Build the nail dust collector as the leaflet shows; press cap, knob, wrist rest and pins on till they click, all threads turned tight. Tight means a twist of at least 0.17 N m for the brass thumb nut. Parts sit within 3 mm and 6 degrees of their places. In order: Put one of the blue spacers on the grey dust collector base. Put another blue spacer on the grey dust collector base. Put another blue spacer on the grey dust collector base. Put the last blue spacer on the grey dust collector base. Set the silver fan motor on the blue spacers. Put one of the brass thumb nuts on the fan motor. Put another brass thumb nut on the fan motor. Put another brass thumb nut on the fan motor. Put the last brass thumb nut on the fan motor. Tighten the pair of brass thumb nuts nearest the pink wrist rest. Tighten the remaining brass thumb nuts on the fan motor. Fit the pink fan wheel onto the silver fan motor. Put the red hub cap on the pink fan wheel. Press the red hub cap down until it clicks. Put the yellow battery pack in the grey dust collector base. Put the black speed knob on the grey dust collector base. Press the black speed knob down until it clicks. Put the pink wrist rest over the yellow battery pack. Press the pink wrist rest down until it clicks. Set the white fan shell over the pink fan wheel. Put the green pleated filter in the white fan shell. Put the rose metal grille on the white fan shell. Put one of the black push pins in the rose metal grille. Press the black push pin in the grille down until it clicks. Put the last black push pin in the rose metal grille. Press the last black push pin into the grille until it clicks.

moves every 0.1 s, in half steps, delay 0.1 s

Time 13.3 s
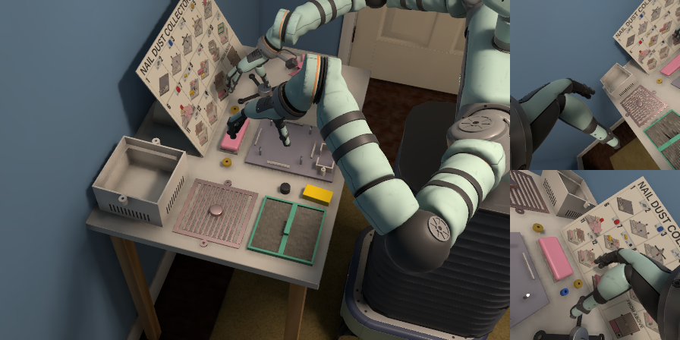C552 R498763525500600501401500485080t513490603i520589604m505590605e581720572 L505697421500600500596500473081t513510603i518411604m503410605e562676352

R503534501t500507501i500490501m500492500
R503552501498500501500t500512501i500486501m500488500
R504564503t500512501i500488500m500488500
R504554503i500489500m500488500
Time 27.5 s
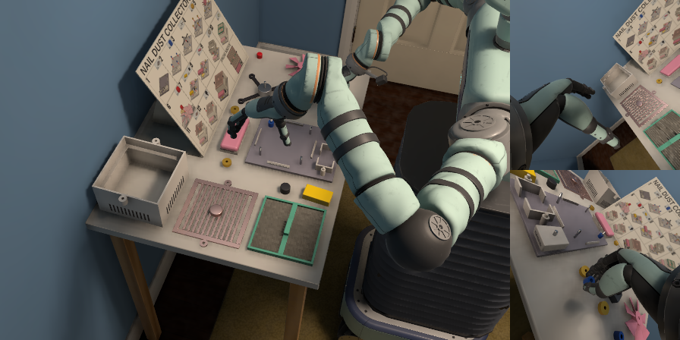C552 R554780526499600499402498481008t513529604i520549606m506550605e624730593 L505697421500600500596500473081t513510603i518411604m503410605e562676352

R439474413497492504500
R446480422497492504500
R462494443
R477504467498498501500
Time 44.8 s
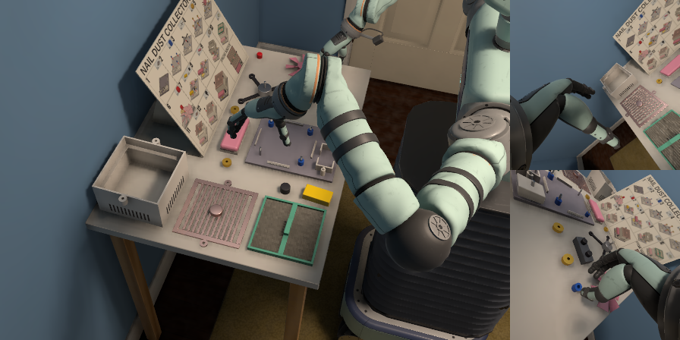C552 R556778561500600500406500465027t512519605i521559606m505559605e636703602 L505697421500600500596500473081t513510603i518411604m503410605e562676352

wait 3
R504526500499500498500
R504548500t500503500i499497500m500497500
R504546500t501505499i499496499m500498499
R503534501t500503500i500497500m500498500
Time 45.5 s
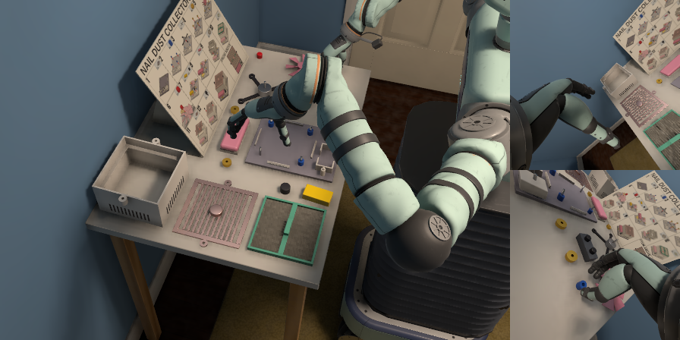C552 R557783561501600500406501465027t512520605i520559606m505559605e635707601 L505697421500600500596500473081t513510603i518411604m503410605e562676352

R502520499t500503499i500498499
Rt500506499i500497499m500497499
Rt500499500i500501500m500499500
Rt500500501i500499501m500498500
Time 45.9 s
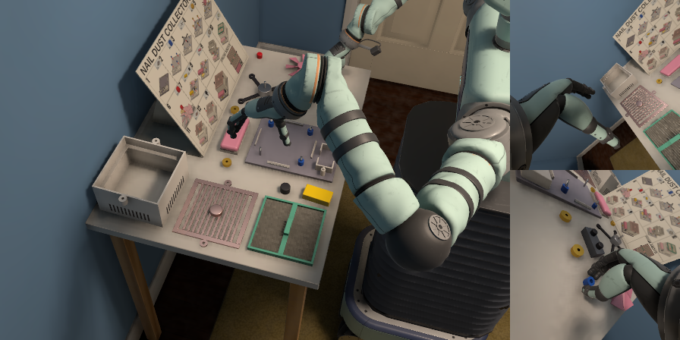C552 R557788561501600500406500465019t513524604i520555605m505557605e635710601 L505697421500600500596500473081t513510603i518411604m503410605e562676352

Rt500501501i500497501m500496501
Ri500495500
Rt500505500i500494500m500495500
Rt500505500i500494500m500494500
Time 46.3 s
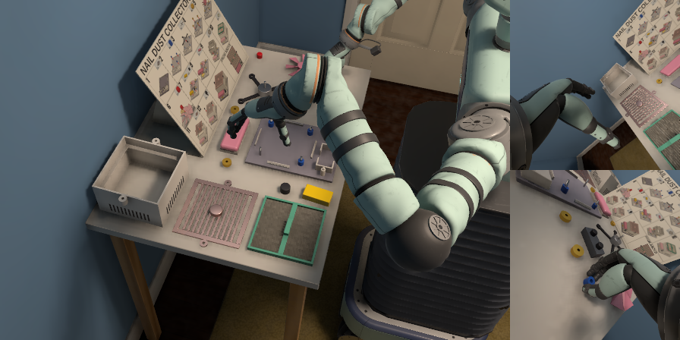C552 R557788561501600500406500465013t513526605i520552606m505552606e635710601 L505697421500600500596500473081t513510603i518411604m503410605e562676352

Rt500505500i500494500m500494500
Rt500501499i500498499m500499499
Rt500506498i499498499m500498498
Rt501511496i499497498m500497497
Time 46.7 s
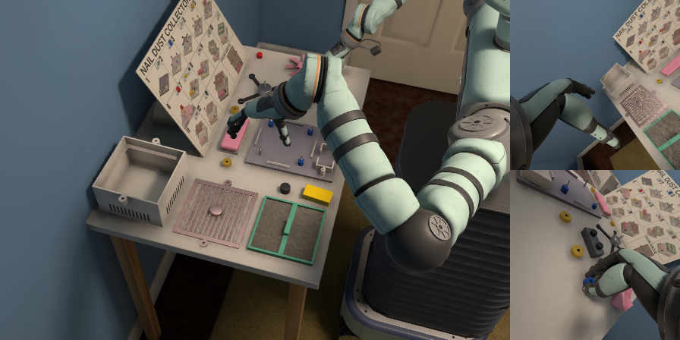C552 R557788561500600500406500465010t513526605i520548606m505550606e635710601 L505697421500600500596500473081t513510603i518411604m503410605e562676352

Rt501513496i499495498m500495498
Rm500495498
hold
Rm500494497
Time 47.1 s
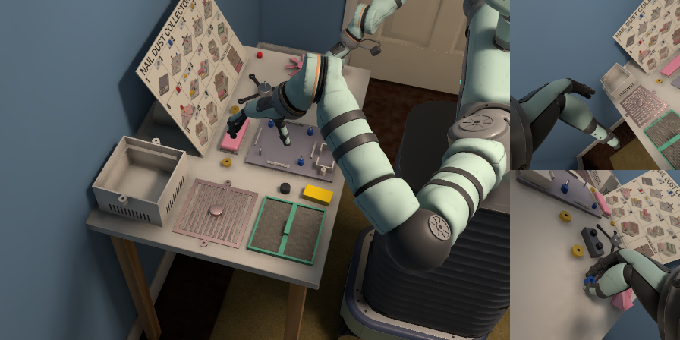C552 R557788561501600500406500465008t512529604i520548605m505550605e635710601 L505697421500600500596500473081t513510603i518411604m503410605e562676352

Rt502510497
hold
R502498499
R502480499
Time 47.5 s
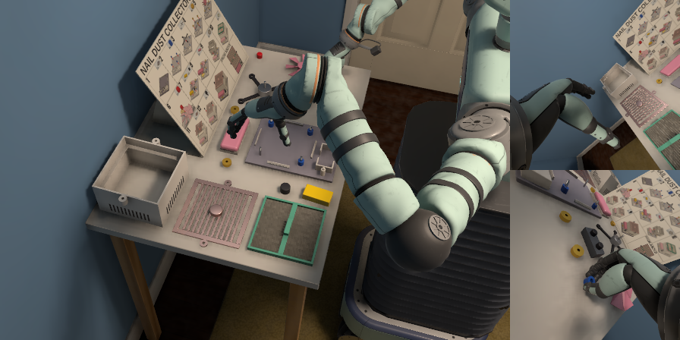C552 R557788561501600500406500465008t513529604i520548605m506550605e635710601 L505697421500600500596500473081t513510603i518411604m503410605e562676352

R496462493
R478454464
R457454433498500501500
R443470415
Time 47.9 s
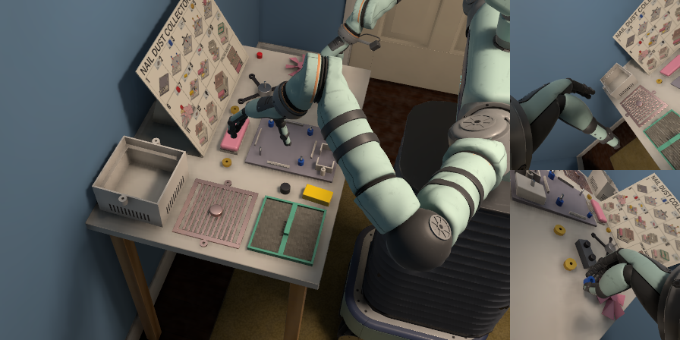C552 R555780558500600500406500465008t513529604i520548605m506550605e634708601 L505697421500600500596500473081t513510603i518411604m503410605e562676352

R436488407499500503500
R434494404e408554466
R436496403499500503500e405546456
R438496402
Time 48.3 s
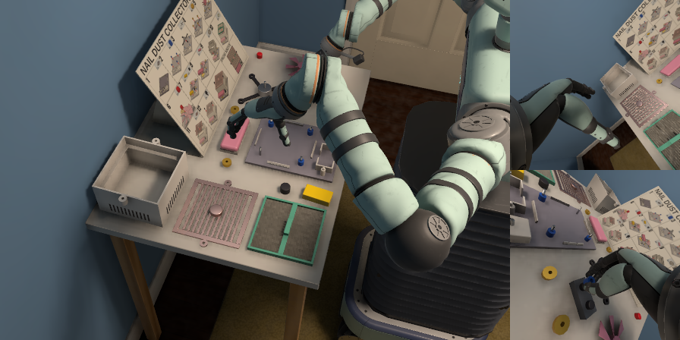C552 R539776535499600499406499465008t513529604i520548605m506550605e617719595 L505697421500600500596500473081t513510603i518411604m503410605e562676352

R438494402499500503500
R437496405
R435496406497500504500
R436496403
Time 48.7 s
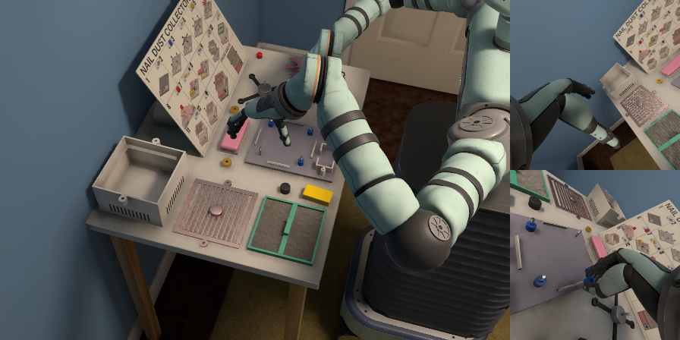C552 R524775514499600499406498465008t513529604i520548605m506550605e596728582 L505697421500600500596500473081t513510603i518411604m503410605e562676352

R437498405
R440500410
R444504419499500503500
R461510441
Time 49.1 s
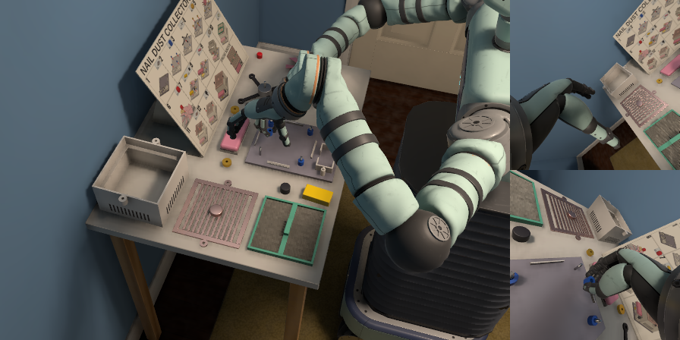C552 R510774493498600498406498465008t513529604i520548605m506550605e580731563 L505697421500600500596500473081t513510603i518411604m503410605e562676352

R480514468
R493512490
hold
hold
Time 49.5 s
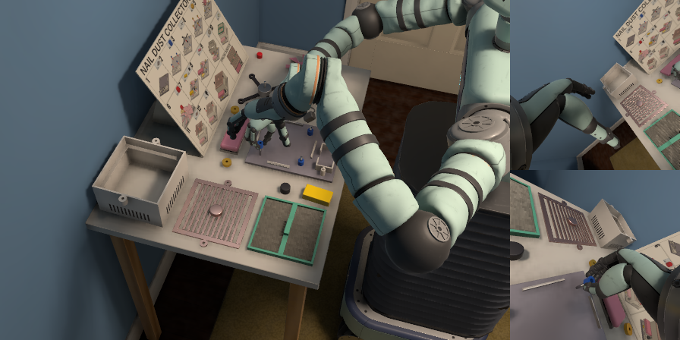C552 R505776486497600498406497465008t513529604i520548605m506550605e576732553 L505697421500600500596500473081t513510603i518411604m503410605e562676352

hold
hold
hold
hold
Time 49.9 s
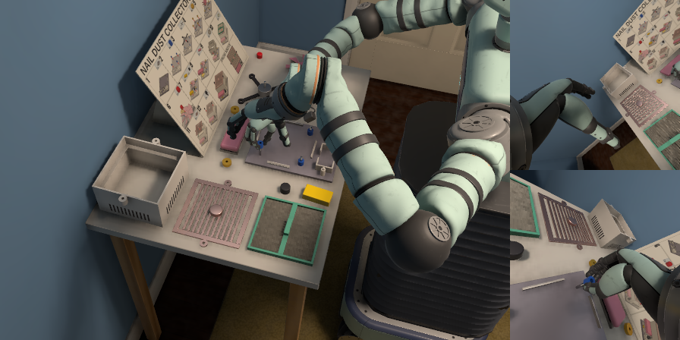C552 R505776486497600498406496465008t513529604i520548605m506550605e576732554 L505697421500600500596500473081t513510603i518411604m503410605e562676352

R502500504
hold
hold
Rt503511496i498494498m499495498
hold
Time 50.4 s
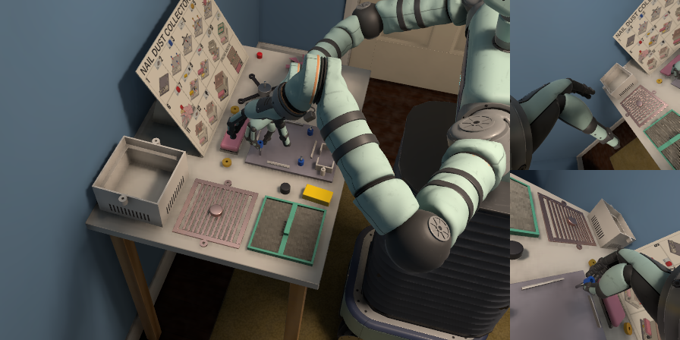C552 R505776487497600498406496465008t513529604i520548605m506550605e576732554 L505697421500600500596500473081t513510603i518411604m503410605e562676352

hold
hold
hold
Rt501510497
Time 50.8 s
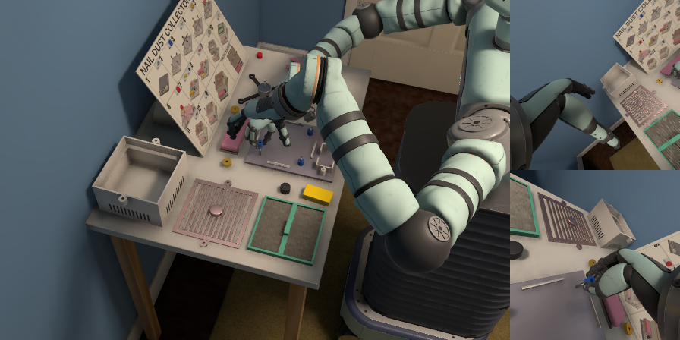C552 R505776487497600498406496465007t514529604i520549606m505549605e576732554 L505697421500600500596500473081t513510603i518411604m503410605e562676352

hold
hold
R503502501496500502500
R504502503492500502500
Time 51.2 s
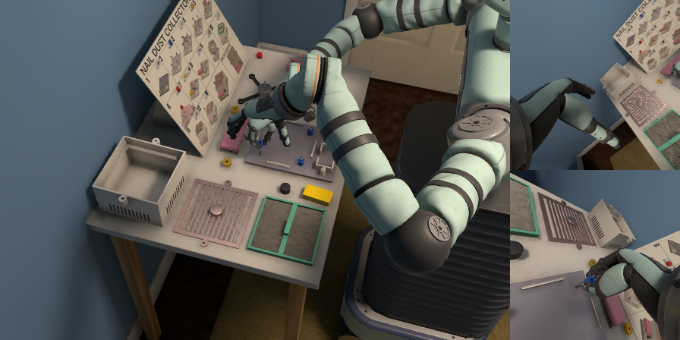C552 R505776487497600498406496465007t514529604i520549606m505549605e576732554 L505697421500600500596500473081t513510603i518411604m503410605e562676352

R504504503491500500500
R504508503
R503512501
R503512501
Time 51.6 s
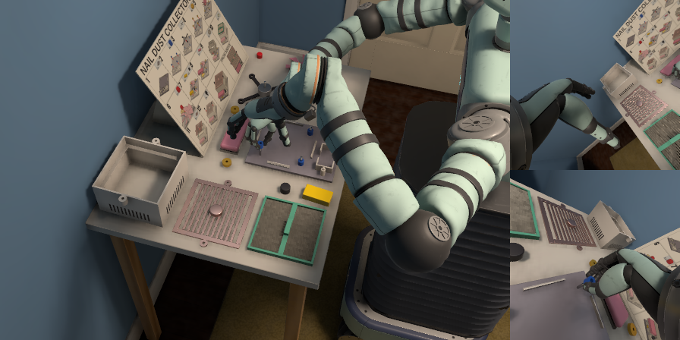C552 R506777487497600493406494465008t514529604i520549606m505549605e577733555 L505697421500600500596500473081t513510603i518411604m503410605e562676352

R501512502
R501512502
R503512501t500510497m501496499
R503512501
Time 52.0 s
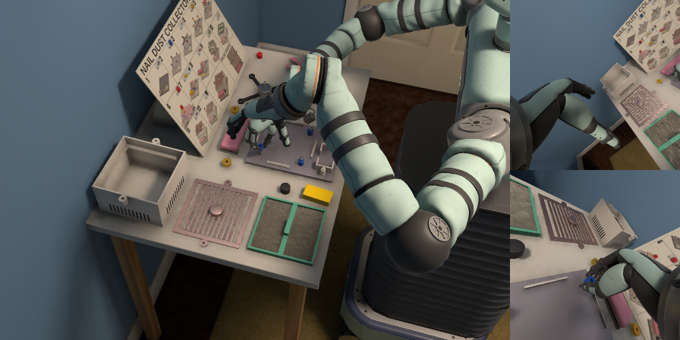C552 R506780487497600493406494465008t514529604i520549606m505549605e578734554 L505697421500600500596500473081t513510603i518411604m503410605e562676352

R503514501
R503514501
R503512501
R503512501
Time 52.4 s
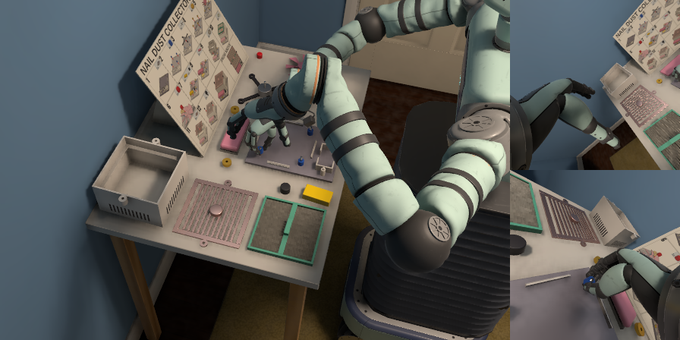C552 R506782487497600493406494465008t513529604i520549605m506550606e578735554 L505697421500600500596500473081t513510603i518411604m503410605e562676352

R503512501
R501512502
R501510502
hold
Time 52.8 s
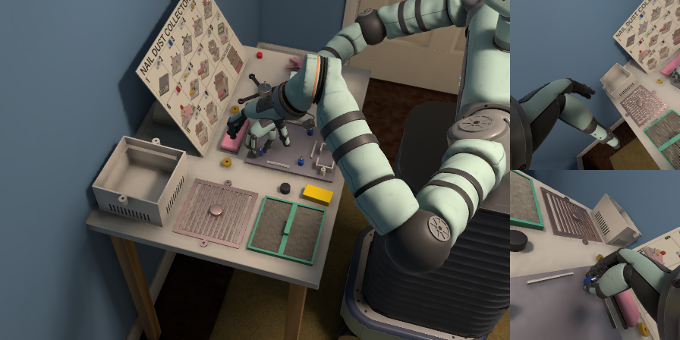C552 R506784487497600493406494465008t512529604i520549605m506550606e579736553 L505697421500600500596500473081t513510603i518411604m503410605e562676352

hold
R503502501t501506499i500497499m500497499
Rt500501500i500499500m500499500
Rt500499500i500501500m500501500
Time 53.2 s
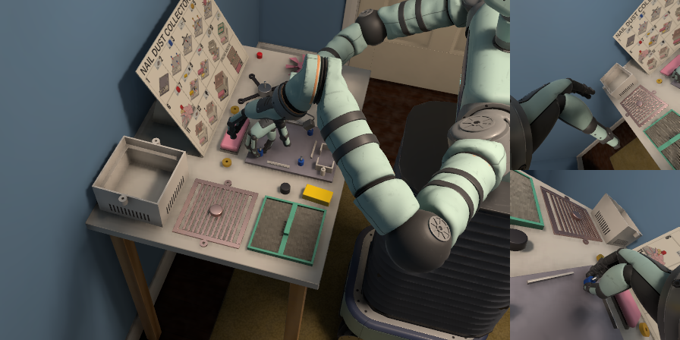C552 R506785487497600493406494465008t512529604i520549605m506550606e579736553 L505697421500600500596500473081t513510603i518411604m503410605e562676352

R501500502t500499500i499502500m500502500
Rt500498500i499503500m500503500
R503498501t500498500i500503500m500503500
R503494501t500492500i500509500m500508500
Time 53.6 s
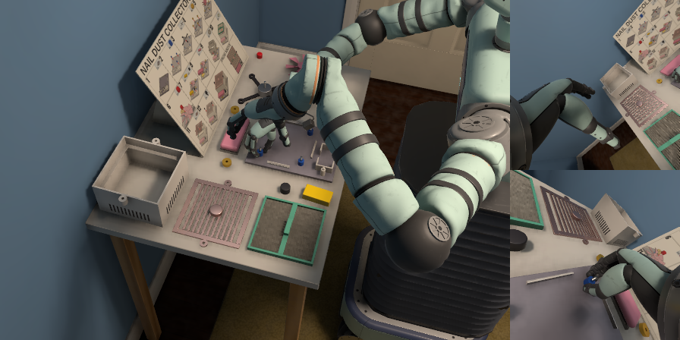C552 R506785487497600493406494465012t512527605i520551606m506552606e579736553 L505697421500600500596500473081t513510603i518411604m503410605e562676352

R503490501
R503486501t501495500
R501484502
R501488502
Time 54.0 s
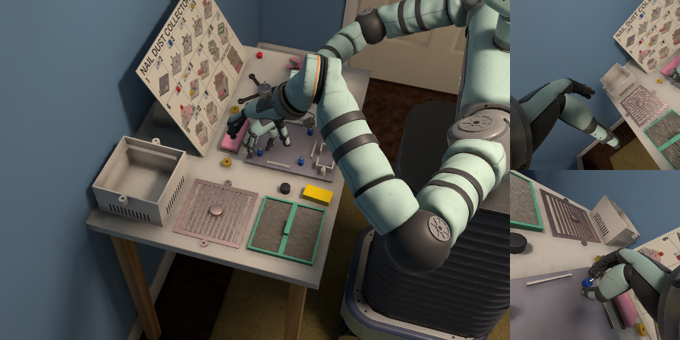C552 R506783487497600493406494465027t512520605i520559606m506560606e578736554 L505697421500600500596500473081t513510603i518411604m503410605e562676352

R503496501t500499500e493490504
hold
hold
R502484508500506500500t500498500i500502500m500501500
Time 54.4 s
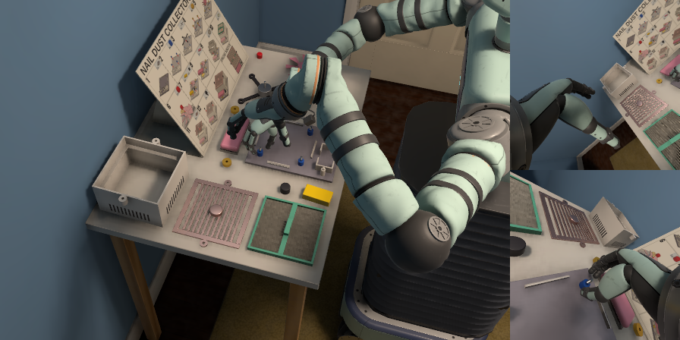C552 R506781487497600493406494465028t513519605i520560606m506560606e577734554 L505697421500600500596500473081t513510603i518411604m503410605e562676352

R503470521500512500500t500492500i500507500m500507500
R505472556502518499500t500490500i500510500m500509500
R506482590504526498500m500508499
R505488606503530496500
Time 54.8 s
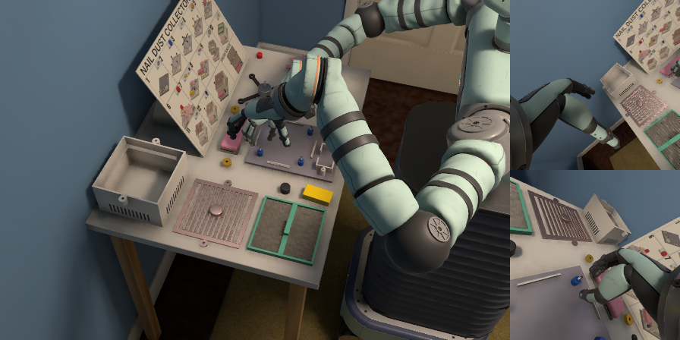C552 R506777490496600493404495471036t513515605i520564606m506564606e579733559 L505697421500600500596500473081t513510603i518411604m503410605e562676352

R506490608503530496500
R506492608504528498500
R506492608504528498500e528478548
R506492608503530496500e527474545
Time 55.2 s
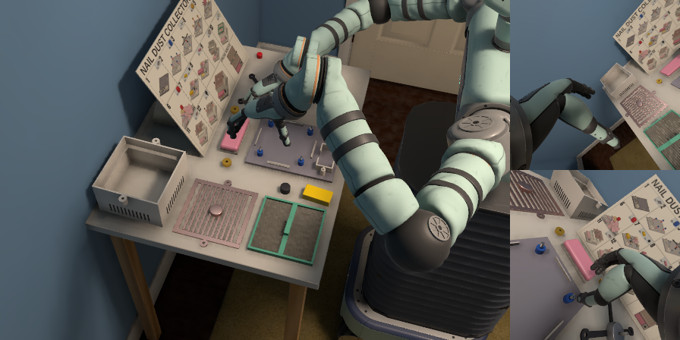C552 R507774513497600496400497493048t513509605i520570606m506570605e586731570 L505697421500600500596500473081t513510603i518411604m503410605e562676352

R505494606503530496500
R505504602504528498500
R504512591504524498500
R504522562504518498500
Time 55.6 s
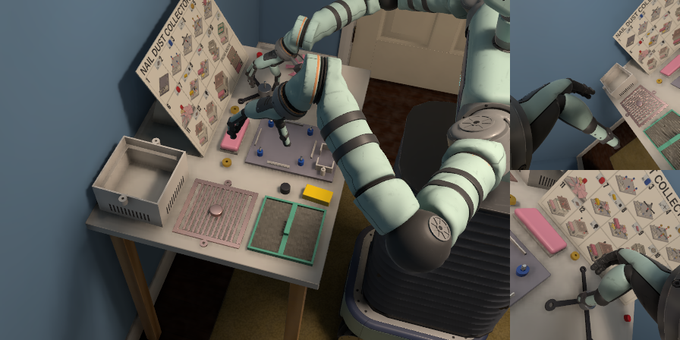C552 R508772537499600498401499515048t513509605i520570606m506570605e593727579 L505697421500600500596500473081t513510603i518411604m503410605e562676352

R504526528502512499500
R502516508
R501506502
hold
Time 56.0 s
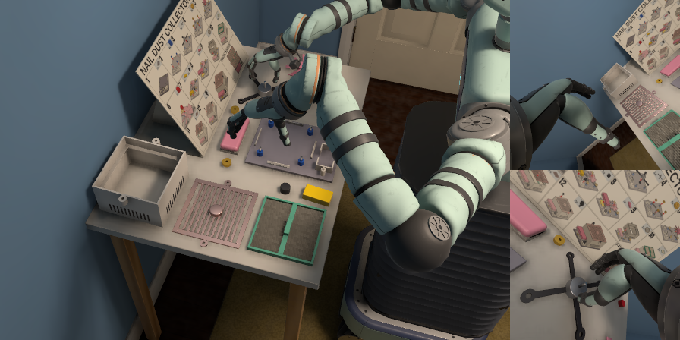C552 R508776548500600500404500527048t513509605i520570606m506570605e595728581 L505697421500600500596500473081t513510603i518411604m503410605e562676352

hold
hold
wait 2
R504524500500502500500
R504546500t500503500i500498500m499497500
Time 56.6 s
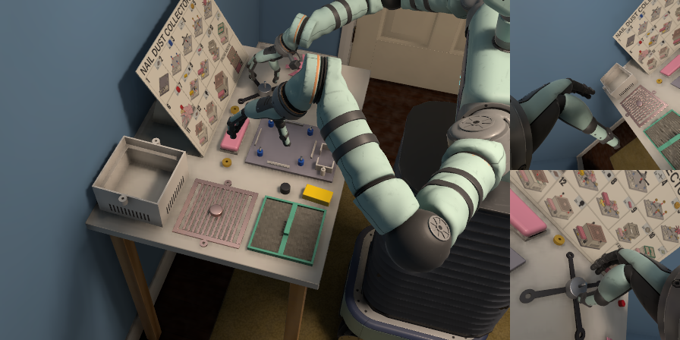C552 R508777548500600500404500527048t513509605i520570606m506570605e595728581 L505697421500600500596500473081t513510603i518411604m503410605e562676352

R502546499t500504500i500499500m499499500
R502534499t501509500i500497500m500497500
R503520501t500502500
R503506501t500505500i500497500m500497500
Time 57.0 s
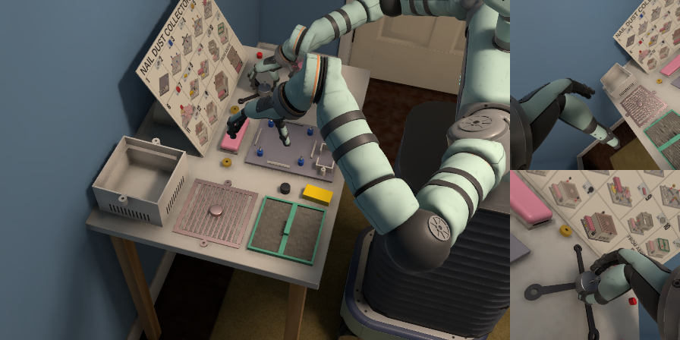C552 R508786548500600500404500528041t513514605i520568606m505568605e595732578 L505697421500600500596500473081t513510603i518411604m503410605e562676352

Rt500498500m500499500
Rt500502500i500497500m500498500
Rt500504500i500495500m500495500
Ri500494500
Rt500499500i500499500m500498500
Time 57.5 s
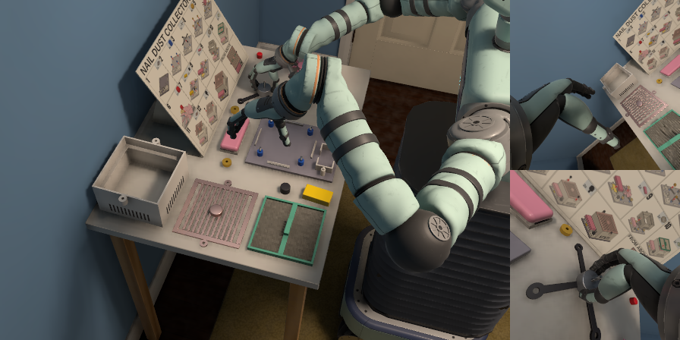C552 R508786548500600500404500528036t513516605i520564606m505564605e596732578 L505697421500600500596500473081t513510603i518411604m503410605e562676352

Rt500506499i500497499
Rt501513497i500495498m500496498
Rt501519496i499492498m500494498
Rt501517496m500493498
Ri499491499m500492498
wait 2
R502484499
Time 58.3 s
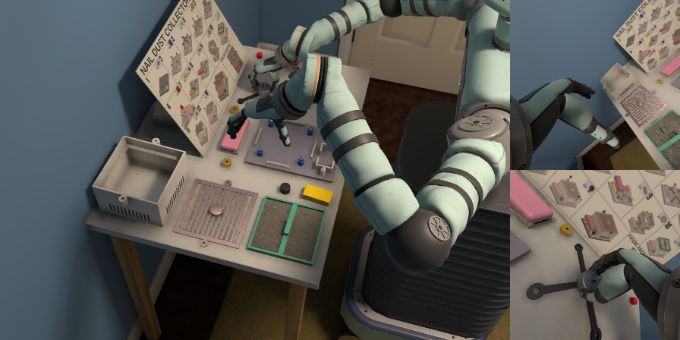C552 R508786548500600500404500528033t513517604i520563605m506564605e596732578 L505697421500600500596500473081t513510603i518411604m503410605e562676352

R504466491
R511458462
R520458432e479490491
R526466413e473496480
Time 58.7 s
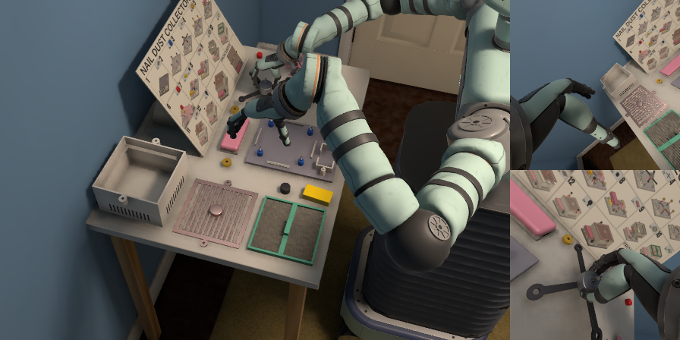C552 R509780544500600500404500528033t513517604i520562605m506563605e595731579 L505697421500600500596500473081t513510603i518411604m503410605e562676352

R528476405
R528480405
R528482405
R528482405
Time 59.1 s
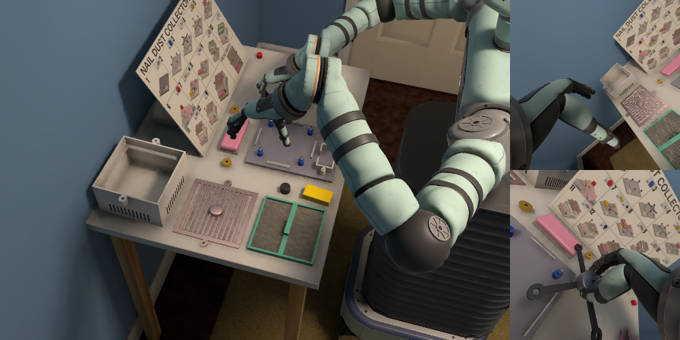C552 R515773522500600500404500528033t513517604i520562605m506563605e589732573 L505697421500600500596500473081t513510603i518411604m503410605e562676352

R528486405
R526496409e467512443
R524504419499500498500e472510445
R517516448e486512462
